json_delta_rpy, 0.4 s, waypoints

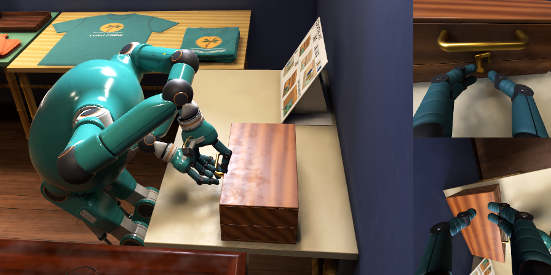R 492 -437 1055, 34 1 -94, -93 16 -34, 20, tips 0 -19 145, 12 18 146, -12 18 147. L 458 -242 864, 88 -11 -46, -12 -99 -1, 20, tips 0 19 146, 12 -18 146, -12 -18 147. Base. Camera 640 -1384 1825, -14 81 -57, 99 13 -6

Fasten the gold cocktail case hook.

{"right": {"thumb": {"thumb_x": 0.0, "thumb_y": -0.7, "thumb_z": -0.2}, "index": {"index_x": 0.0, "index_y": -0.4, "index_z": -0.1}, "middle": {"middle_x": 0.0, "middle_y": 0.1, "middle_z": 0.0}}, "left": {"position": {"x": 0.3, "y": -8.3, "z": 1.1}, "thumb": {"thumb_x": 0.0, "thumb_y": 0.3, "thumb_z": 0.1}, "index": {"index_x": 0.0, "index_y": 0.6, "index_z": 0.2}, "middle": {"middle_x": 0.0, "middle_y": -0.1, "middle_z": 0.0}}}
